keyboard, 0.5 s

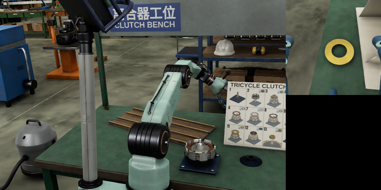R 448 638 1626, 79 59 -16, -49 45 -74, 142, tips 0 -82 147, 71 41 147, -71 41 147. Base. Camera 772, -2 34 94, 100 7 0

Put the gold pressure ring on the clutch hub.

> d85 f11 s25 k5 q6 l11
